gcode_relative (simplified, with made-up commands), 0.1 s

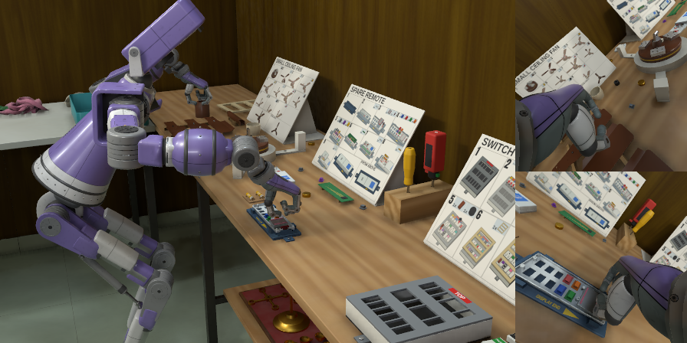R 506 -494 39, -1 0 -100, 97 24 -1, 0, tips 18 35 106, 19 58 108, 7 44 74, -10 40 66. L 292 438 128, 0 0 -100, -100 9 0, 7, tips 17 -31 106, 18 -63 108, 6 -43 74, -10 -41 66. Base. Camera 328 -1964 696, 7 94 -34, 100 -9 -3

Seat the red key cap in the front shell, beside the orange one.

T1 G91 G1 X0.0 Y0.0 Z0.0 A0.0 B0.0 C0.0 S0.0
T1 M100 (index) 0.1 -1.3 0.0
T2 G91 G1 X0.0 Y0.0 Z0.0 A0.0 B0.0 C0.0 S7.1
